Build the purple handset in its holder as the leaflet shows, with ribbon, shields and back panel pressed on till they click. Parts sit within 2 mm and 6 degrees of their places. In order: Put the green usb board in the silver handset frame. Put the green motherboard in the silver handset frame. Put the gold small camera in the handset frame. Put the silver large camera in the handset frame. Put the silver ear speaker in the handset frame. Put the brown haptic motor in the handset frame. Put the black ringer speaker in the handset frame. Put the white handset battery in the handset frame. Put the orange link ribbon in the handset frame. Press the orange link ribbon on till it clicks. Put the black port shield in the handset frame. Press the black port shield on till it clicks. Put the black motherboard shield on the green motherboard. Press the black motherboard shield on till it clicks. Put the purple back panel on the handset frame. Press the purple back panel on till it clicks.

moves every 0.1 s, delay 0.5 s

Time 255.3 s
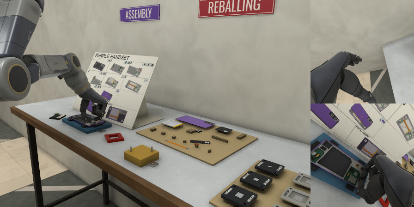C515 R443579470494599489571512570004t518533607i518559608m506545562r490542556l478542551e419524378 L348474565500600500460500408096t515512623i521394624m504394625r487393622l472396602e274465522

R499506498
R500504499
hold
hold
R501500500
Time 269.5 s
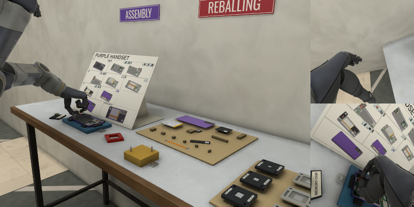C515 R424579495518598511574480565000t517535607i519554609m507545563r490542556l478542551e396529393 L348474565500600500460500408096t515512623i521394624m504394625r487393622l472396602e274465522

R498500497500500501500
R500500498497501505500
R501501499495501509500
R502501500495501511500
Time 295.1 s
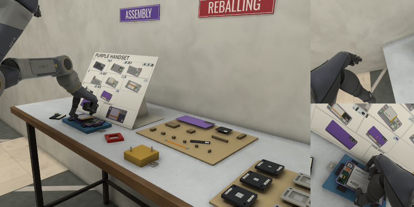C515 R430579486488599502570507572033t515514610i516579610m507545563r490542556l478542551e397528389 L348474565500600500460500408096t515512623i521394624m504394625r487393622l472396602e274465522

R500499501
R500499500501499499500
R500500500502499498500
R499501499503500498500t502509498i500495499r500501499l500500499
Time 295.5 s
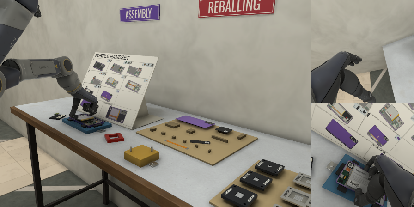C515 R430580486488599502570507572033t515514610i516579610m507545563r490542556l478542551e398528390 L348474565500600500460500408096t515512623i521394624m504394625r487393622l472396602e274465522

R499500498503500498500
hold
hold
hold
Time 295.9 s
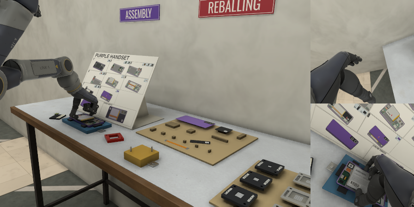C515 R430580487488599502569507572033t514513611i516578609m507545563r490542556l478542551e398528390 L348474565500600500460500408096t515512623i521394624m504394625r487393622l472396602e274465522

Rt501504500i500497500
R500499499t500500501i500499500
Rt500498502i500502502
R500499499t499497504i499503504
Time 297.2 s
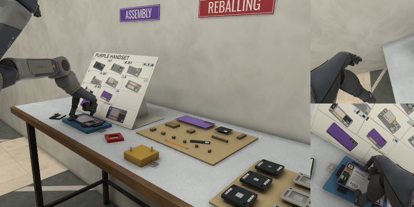C515 R430578487492599506569502572037t515511614i515583615m507543568r490542559l478541554e397527388 L348474565500600500460500408096t515512623i521394624m504394625r487393622l472396602e274465522

Rm500500501r500499501
Rr500499501
R502498497t500503496i500496494r500498502
R511492491t502511492i502488492
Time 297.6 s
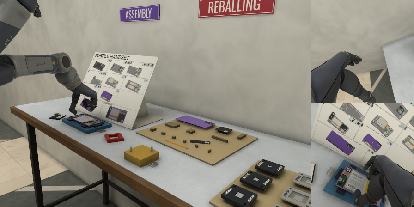C515 R430573487488599511569500572038t515510615i515584616m507543572r490542562l478541556e396525386 L348474565500600500460500408096t515512623i521394624m504394625r487393622l472396602e274465522

R521487484500499500500t502511492
R532489475500497501500t502509495i502490497
R540495469500497501500t501507498
R543498467500497500500t500509500i500495500
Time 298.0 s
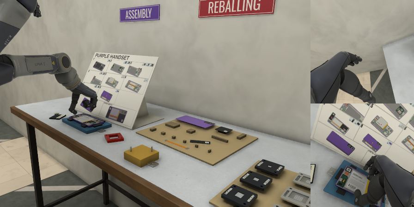C515 R430573487488598512569500572038t515510615i515584616m506543574r490542564l479539559e396525386 L348474565500600500460500408096t515512623i521394624m504394625r487393622l472396602e274465522

R543499467500497499500t500507500i500495500
R543500467500497500500t500501500i500499500
R543500468500497500500t500497499i500497499m500500499r500500499l500500499
R545500469500497500500t500498500i500498500m500501500r500500501l501500500
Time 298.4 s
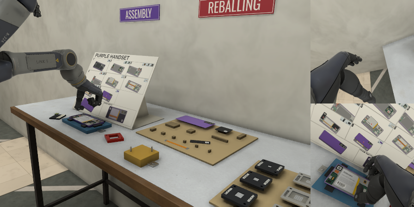C515 R438569480487598512568500574021t517521607i517572608m506543574r490540566l479539560e396523383 L348474565500600500460500408096t515512623i521394624m504394625r487393622l472396602e274465522

R546500470500498499500t500501500i500499500r500500501e512515518
R547500472500498499500t500502500i500498500m500501500r500501500e516519526
R547499474500497499500t500502500i500499500m500500501r500500499
R540499480500497500500i500498500m500499500e522521541
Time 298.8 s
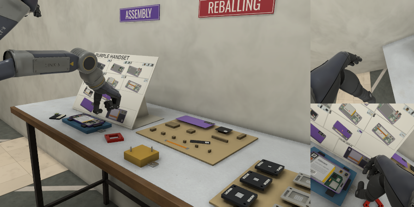C515 R454569468486598511564500577011t517529606i517566608m506543574r490540566l479539560e398522380 L348474565500600500460500408096t515512623i521394624m504394625r487393622l472396602e274465522

R532500484t501504499i501496499m500500498r500500498l500500498e521517537
R529500486499499499500t500501500i500499500m500500499r500500501l499500500e523509521
R530501485499498499500m500500501r500500501e530499492
R534500484500498500500t500499501l500500501e537488467
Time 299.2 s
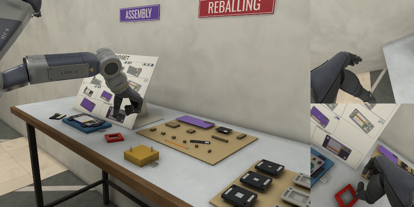C515 R477569454486598511561500579011t517528606i517565608m506544574r490540566l479539560e404529387 L348474565500600500460500408096t515512623i521394624m504394625r487393622l472396602e274465522

R538499482500499499500i500501500
R541503482500498499500
R543509482500498499500
R536514486500498499500
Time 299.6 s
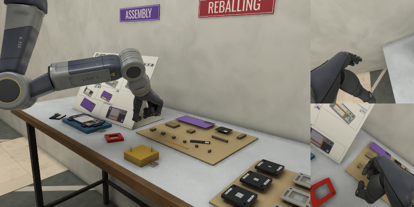C515 R490569447485598511558500581008t517530606i518563607m506543573r490540565l479539559e414536401 L349474565500600500460500408096t515512623i521394624m504394625r487393622l472396602e274465522

R524519490
R511516494
R502508497500500499500
R499503499
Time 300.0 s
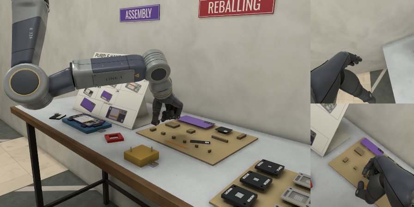C515 R508570439484598509555501584008t517530607i518564608m506543574r490540566l479539559e432529388 L349474565500600500460500408096t515512623i521394624m504394625r487393622l472396602e274465521

hold
hold
R499500499
R499501499
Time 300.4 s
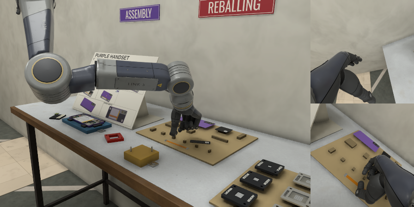C515 R519577435484598509553501585009t517530607i518564608m506543574r490540566l479539559e442525385 L349474565500600500460500408096t515512623i521394624m504394625r487393622l472396602e274465522

R498507498
R497514498
R498516498
R498513499
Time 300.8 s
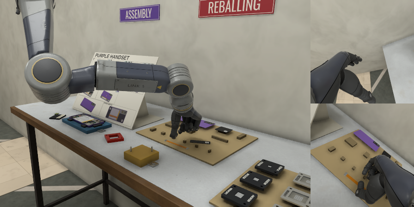C515 R519578435485598509553500585009t517530607i518564608m506543574r490540566l479539559e442525385 L349474565500600500460500408096t515512623i521394624m504394625r487393622l472396602e274465522

R499509499
R499505499
hold
hold
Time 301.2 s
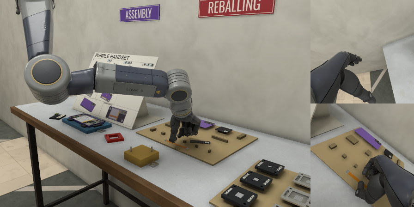C515 R519582435485598509553500585009t517530607i518564608m506543574r490540566l479539559e442525386 L349474565500600500460500408096t515512623i521394624m504394625r487393622l472396602e274465522

Rt500503500i500497500
Rt500505500i500495500
hold
Ri501495500
Ri501495500
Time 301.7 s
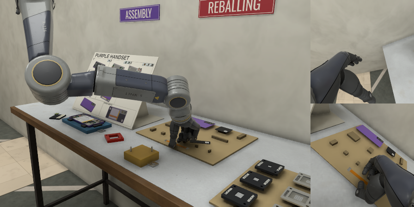C515 R518586434485598509553500585008t518530606i518564608m506543574r490540566l479539559e441526387 L348474565500600500460500408096t515512623i521394624m504394625r487393622l472396602e274465522

hold
Rt500502500i500495500
Rt500503500i500495500
hold
Rt500500499i500499499
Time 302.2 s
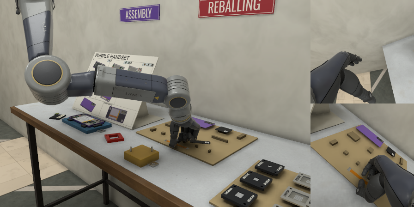C515 R518586434485598509553500585003t518534606i518560608m506543574r490540566l479539559e441526387 L349474565500600500460500408096t515512623i521394624m504394625r487393622l472396602e274465522

Rt500502498i500498498m500500497r500500497l500500498
R500500499
R500498499t500503499i500496499m500500497r500500497l501500497
R499495499m500500497r500500497
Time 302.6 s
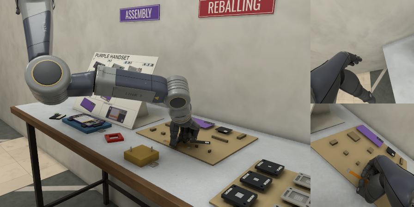C515 R518586434485598509553500585000t518536606i519555608m506543574r490540566l479539559e441526387 L349474565500600500460500408096t515512623i521394624m504394625r487393622l472396602e274465522

R499493499i501497499m500500497r500500497l501501498
R500491499t501503499m500500497l500500498
R500489500r500501498l500501498e500501500
R499488500t501502499m500501499e499501501
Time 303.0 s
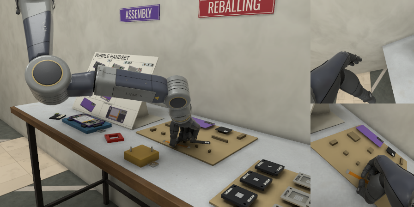C515 R518586434485598509553500585000t517535606i519555607m506543573r490540565l479539559e441526387 L349474565500600500460500408096t515512623i521394624m504394625r487393622l472396602e274465522

R499489499
R500493499
hold
hold
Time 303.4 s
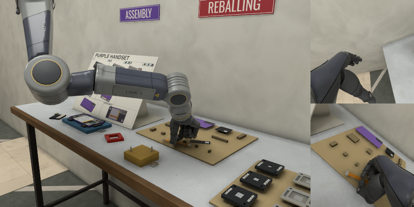C515 R518583434485598509553500585000t517535606i519554608m506543569r490540561l479540555e441525386 L349474565500600500460500408096t515512623i521394624m504394625r487393622l472396602e274465522

hold
hold
hold
R498499500
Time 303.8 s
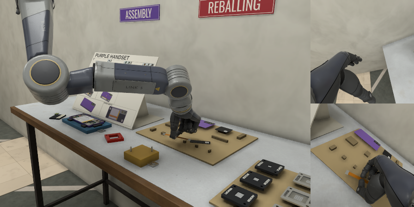C515 R519579434485598509553500585000t518535606i519554608m506544568r490541560l479540554e441525386 L349474565500600500460500408096t515512623i521394624m504394625r487393622l472396602e274465522

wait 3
R491488503
R480476508501501500500
R467476514500502500500
R458483517500503500500
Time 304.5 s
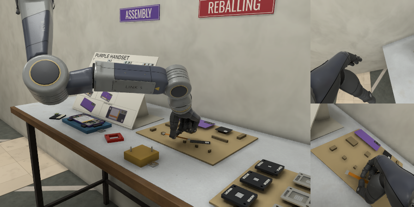C515 R518579435485598509553500585000t518535606i519554608m506544568r490541560l479540554e441526386 L349474565500600500460500408096t515512623i521394624m504394625r487393622l472396602e274465522

R460490517500503500500e461517524
R466497514500502501500e465516532
R470500512500501501500t500504499e468513534
R472500512500501501500i500497498m500500499e472505518
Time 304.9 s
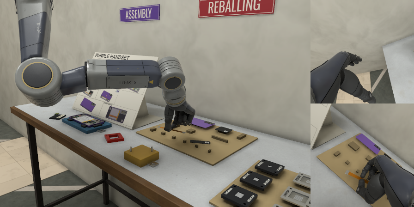C515 R513573437485598510554500584000t518535606i519554608m506544568r490541560l479540554e437527386 L349474565500600500460500408096t515512623i521394624m504394625r487393622l472396602e274465522

R473499512500502500500e477496490
R471500511t501504498r499501499e481488471
R468501513500501501500e482485469
R461501518500502501500e480482470
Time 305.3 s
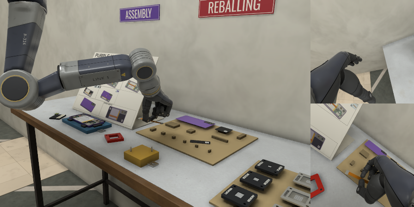C515 R498569444486598510557500582000t518535606i519554608m506544568r490541560l479540554e420534396 L348474565500600500460500408096t515512623i521394624m504394625r487393622l472396602e274465522

R454501522500503501500t501504498
R451500525500503501500
R452500527501503501500
R453500528501503501500
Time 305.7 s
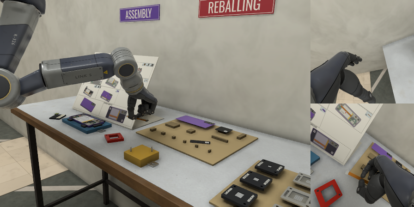C515 R484569450487599510559500581000t517535607i519554608m506544567r490541560l479540554e409533395 L348474565500600500460500408096t515512623i521394624m504394625r487393622l472396602e274465522

R453500529500502501500m500500499l500500499
R453500529500502501500
R455502528501503501500
R457508527501503500500
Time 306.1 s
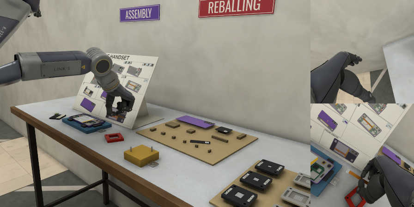C515 R465569460486599510563501578000t518535607i519554608m506544567r490542559l479541554e400525383 L348474565500600500460500408096t515512623i521394624m504394625r487393622l472396602e274465522

R461515524500503500500
R470520518
R481521511500501501500
R491516505i500498499
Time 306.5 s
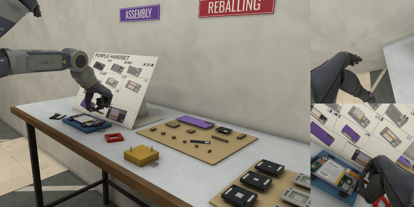C515 R447569472486598511566501576000t518535607i519554608m506544566r490542559l478541553e395521380 L348474565500600500460500408096t515512623i521394624m504394625r487393622l472396602e274465522

R498509500i500498500m500500501l501500501
R501503498501500500500r500500501
Rm500500502
R500499499t500503498i501497498
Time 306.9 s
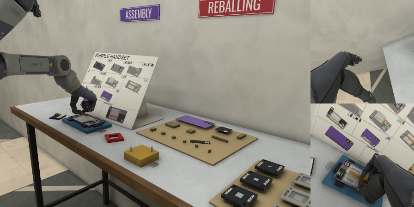C515 R429576483487598511569501573000t518535607i519554608m506544566r490542559l478541553e391522384 L348474566500600500460500408096t515512623i521394624m504394625r487393622l472396602e274465522

hold
R501500499500499500500
R501502499500493500500
R501504499499488500500
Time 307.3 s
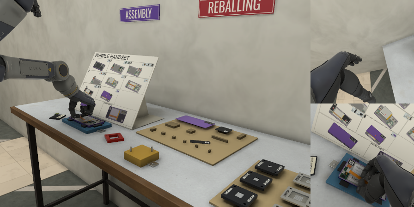C515 R428580484486598512569501572000t518536607i519554609m506544567r490542560l479541554e390522384 L348474565500600500460500408096t515512623i521394624m504394625r487393622l472396602e274465522

R501504499500491500500
R501503499
R500501499500500500500
R500501499
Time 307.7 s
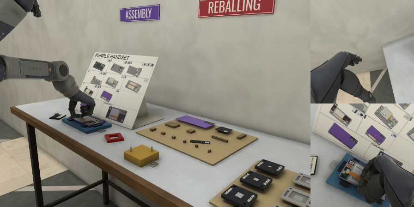C515 R428580484486598512568501574000t518536606i519554609m506544568r490542560l479541554e390522384 L348474565500600500460500408096t515512623i521394624m504394625r487393622l472396602e274465522

hold
hold
hold
hold
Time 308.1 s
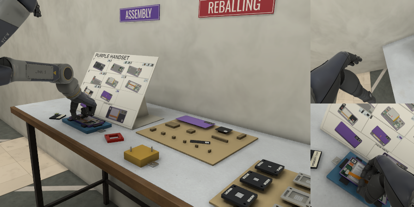C515 R428581484485598510560501580000t518536606i519554608m506544568r490542560l479541554e395523383 L348474565500600500460500408096t515512623i521394624m504394625r487393622l472396602e274465522

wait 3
R501499499
R501499499500501500500
R500499498500506500500
R500499498500511500500
R500500499500509500500
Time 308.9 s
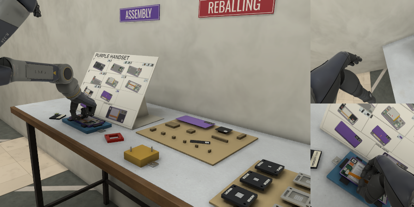C515 R428582484485598510560501580000t518536606i519554608m506544568r490542560l479541554e395523383 L348474565500600500460500408096t515512623i521394624m504394625r487393622l472396602e274465522

Rt500502499i500498499
Rt500501500i500499500
Rt500499500i500501500
Rt500498500i500502500
